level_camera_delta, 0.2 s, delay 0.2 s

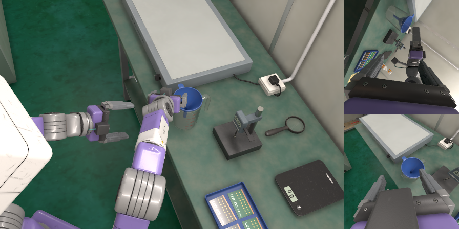R 45 947 720, 18 62 76, 98 -11 -15, 94. L -93 896 581, 83 41 38, 17 -83 53, 94. Camera 1211, 5 83 56, 100 -5 0

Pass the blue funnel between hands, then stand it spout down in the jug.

done
